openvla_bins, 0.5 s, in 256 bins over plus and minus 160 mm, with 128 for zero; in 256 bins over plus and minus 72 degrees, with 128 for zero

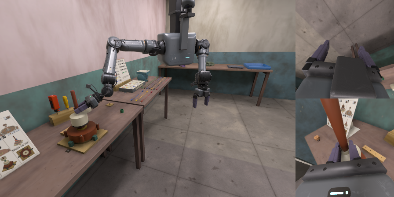R -424 69 818, -78 55 -29, -52 -32 79, 28. L 380 45 985, 3 93 38, -93 17 -34, 94. Base. Camera 1374, -3 -92 -38

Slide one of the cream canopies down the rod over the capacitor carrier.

128 130 130 128 128 128 0 128 128 128 128 128 128 255 128 128 128
